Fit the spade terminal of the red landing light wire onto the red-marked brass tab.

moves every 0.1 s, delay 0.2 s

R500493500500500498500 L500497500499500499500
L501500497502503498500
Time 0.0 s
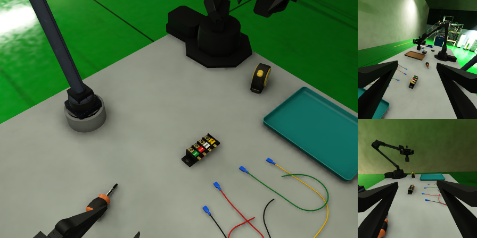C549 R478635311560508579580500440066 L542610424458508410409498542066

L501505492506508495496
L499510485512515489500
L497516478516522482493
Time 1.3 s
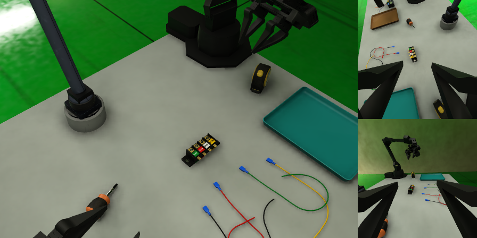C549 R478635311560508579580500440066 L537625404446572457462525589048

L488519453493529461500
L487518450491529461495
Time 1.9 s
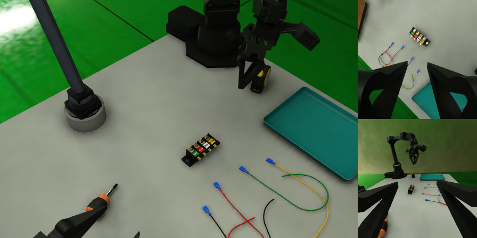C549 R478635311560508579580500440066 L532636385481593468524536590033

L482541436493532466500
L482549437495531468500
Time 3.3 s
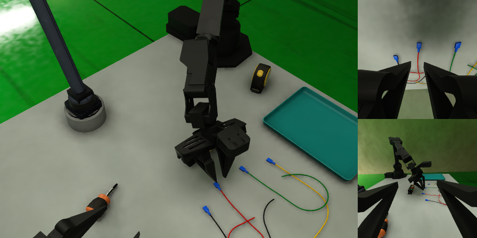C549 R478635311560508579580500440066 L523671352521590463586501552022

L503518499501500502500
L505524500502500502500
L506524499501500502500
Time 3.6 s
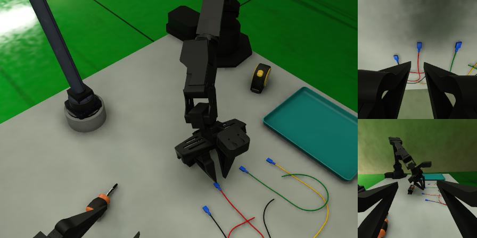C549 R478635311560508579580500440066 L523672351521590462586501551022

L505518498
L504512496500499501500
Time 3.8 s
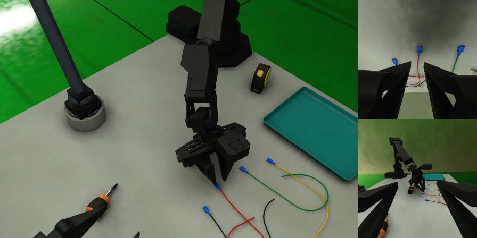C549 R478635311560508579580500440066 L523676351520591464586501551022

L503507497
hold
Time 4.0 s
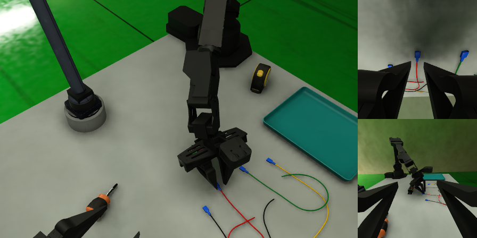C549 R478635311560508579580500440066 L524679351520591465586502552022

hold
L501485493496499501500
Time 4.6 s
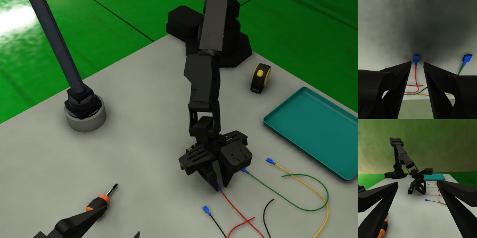C549 R478635311560508579580500440066 L524681351519592465585502552022

L501493491
hold
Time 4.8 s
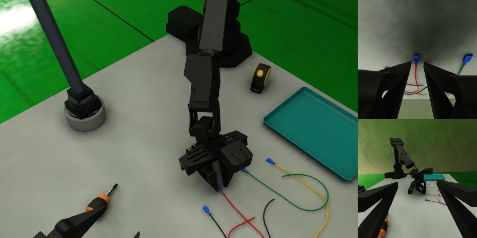C549 R478635311560508579580500440066 L524681351520591465585502553022

L501495494
hold
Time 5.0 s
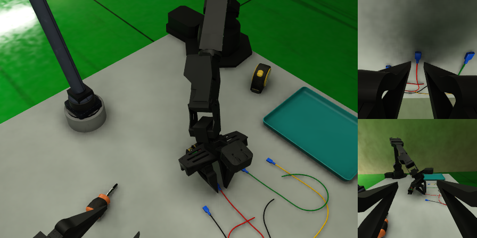C549 R478635311560508579580500440066 L524681350520591464585502552022

hold
L501486495497500501500
L502479496496500501500
L502478497
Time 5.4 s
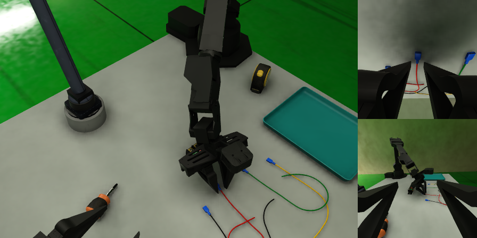C549 R478635311560508580580500440066 L524681350520591464585502552022

L501478497495500501500
hold
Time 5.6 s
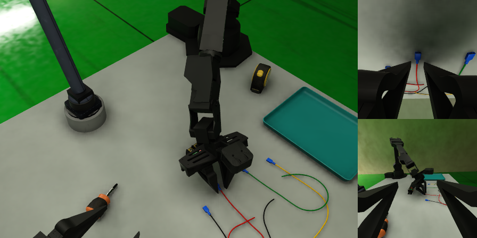C549 R478635311560508580580500440066 L524681350519591465585502552022

hold
hold
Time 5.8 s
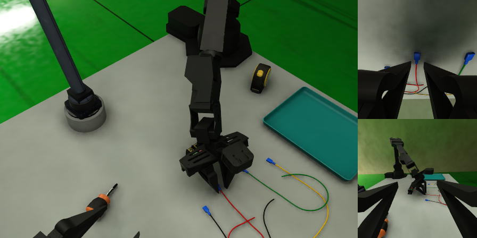C549 R478635311560508580580500440066 L525681351519592465585502552022

L500477495495500501479
hold
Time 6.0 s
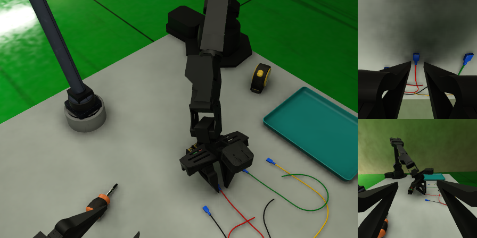C549 R478635311560508580580500440066 L525681351519592465585502552022

hold
hold
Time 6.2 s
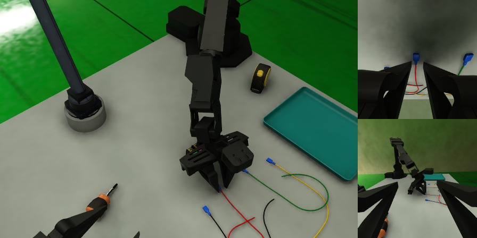C549 R478635311560508580580500440066 L525681351519592465585502552015

hold
hold
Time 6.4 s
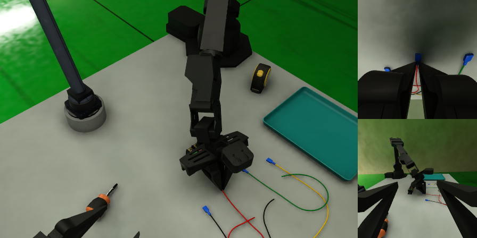C549 R478635311560508580580500440066 L524681351519592465585502552004

L500476494
L501470493
L501464494495499500500
L502457502495495500500
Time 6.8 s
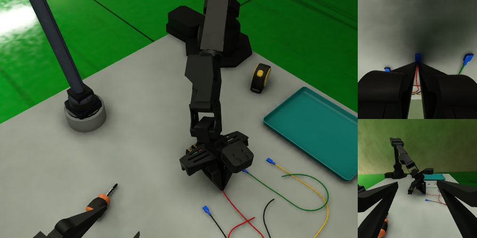C549 R478635311560508580580500440066 L524681351519592465585502552003

L501454512495490500500
L499460522495486500500
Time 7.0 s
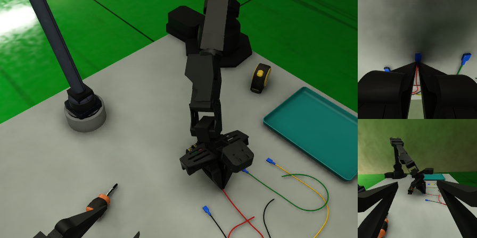C549 R478635311560508580580500440066 L525680352519592466585501553003

L498471531496485500500
L495480529496488501500
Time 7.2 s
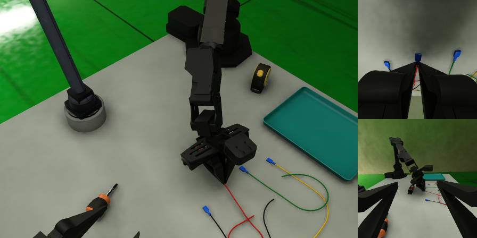C549 R478635311560508580580500440066 L525676354522592467582502558003

L494484523496491501500
L493484516
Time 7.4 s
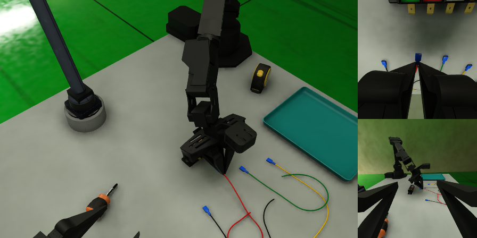C549 R478635311560508580580500440066 L525675359525592469576502565003

L492484510
L493483506
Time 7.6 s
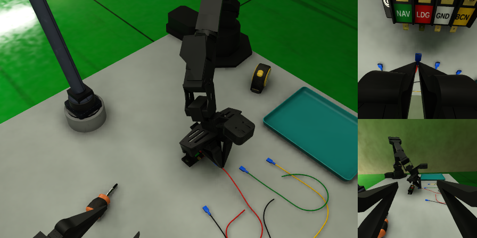C549 R478635311560508580580500440066 L524675363526592470573502569003

L494482503
hold
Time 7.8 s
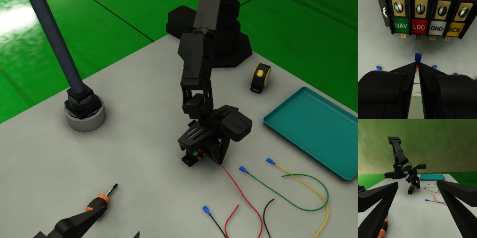C549 R478635311560508580580500440066 L523676365526592471572501569003

hold
hold
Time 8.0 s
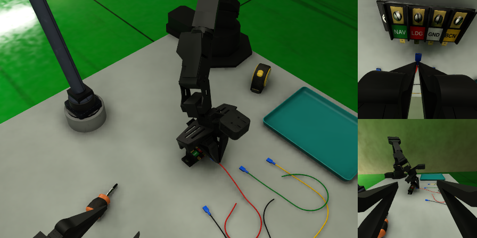C549 R478635311560508580580500440066 L523676366526592471572501569003

hold
L496482496
L494483496
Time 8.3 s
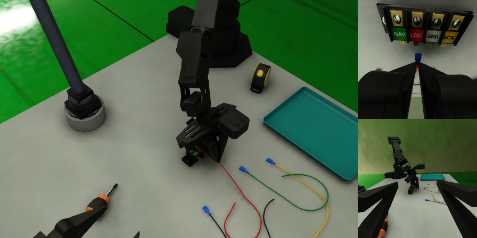C549 R478635311560508580580500440066 L523676367527592471572501569003

L492483497
L492485497
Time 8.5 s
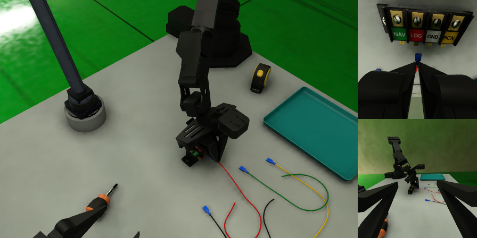C549 R478635311560508580580500440066 L522676367527592471572501569003

L494493499497501501500
L496500500499501501500
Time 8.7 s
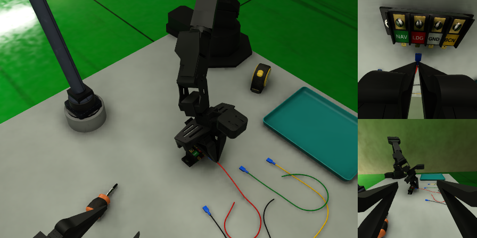C549 R478635311560508580580500440066 L522676367527592471572501569003

L498501500
hold
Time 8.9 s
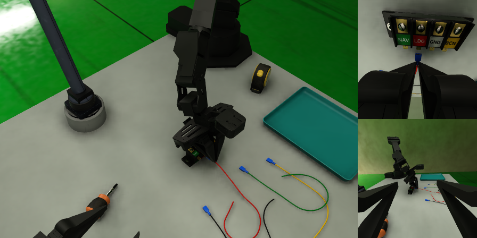C549 R478635311560508580580500440066 L521677367526592471572501569003

hold
L499499499
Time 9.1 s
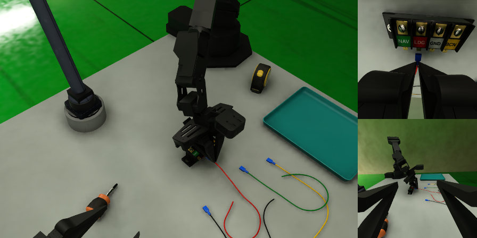C549 R478635311560508580580500440066 L521677367526592471572502569003

L499497499499500500500
L498490498498500500500
L496483497496500500500
L496481498
L496480498
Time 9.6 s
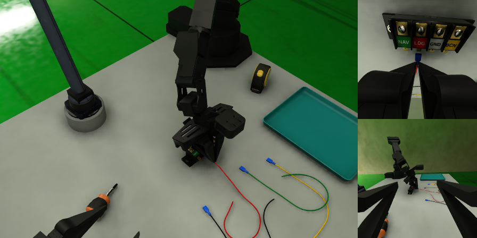C549 R478635311560508580580500440066 L521677367526592470572502569003

hold
hold
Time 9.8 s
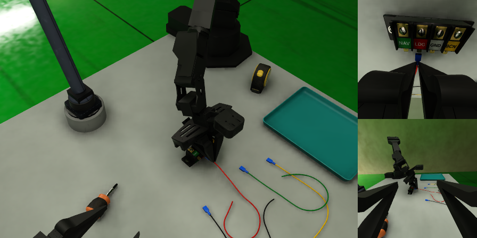C549 R478635311560508580580500440066 L520677367526592471572502569003

hold
L497481496
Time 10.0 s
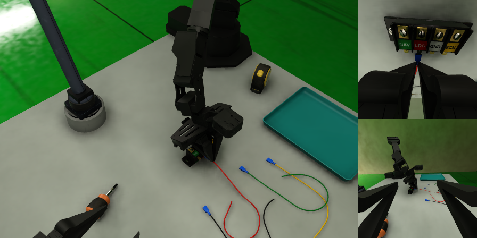C549 R478635311560508580580500440066 L520677368526592471572501569003

L497481497
L496481497
L496482498
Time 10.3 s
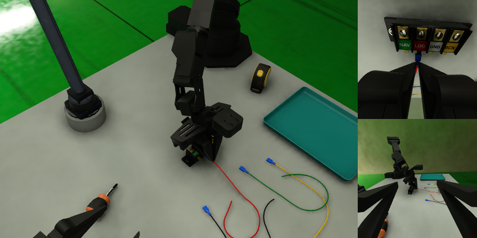C549 R478635311560508580580500440066 L520677368526592471572501569003

L494482499495500501500
L493482501
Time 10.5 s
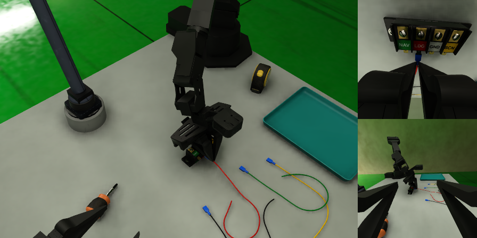C549 R478635311560508580580500440066 L520677368527592471572501569003

L489486504497500501500
L484491506499501502500
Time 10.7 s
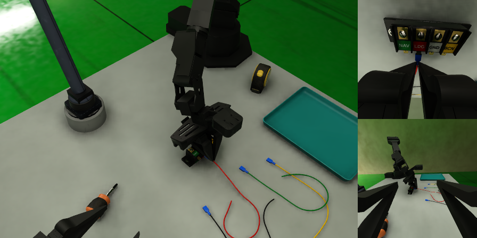C549 R478635311560508580580500440066 L520677368527592471572501570003

L480494508500502503500
L477496510501502504500
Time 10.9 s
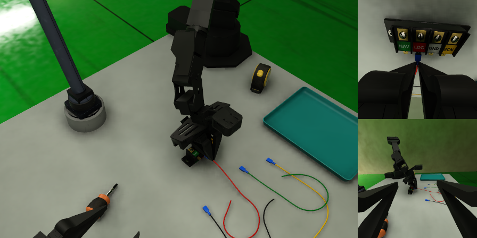C549 R478635311560508580580500440066 L520677369527592471571501570003

L474497511502502505500
L471498512503502505500
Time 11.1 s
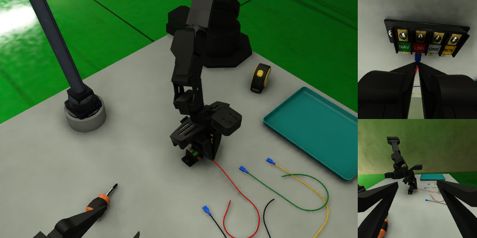C549 R478635311560508580580500440066 L519677369527592471571501570003

L470499513
L469500513503502505500
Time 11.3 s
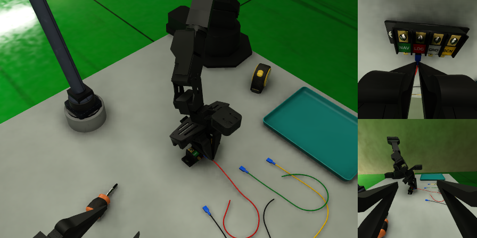C549 R478635311560508580580500440066 L519677369527592471571501570003

hold
hold
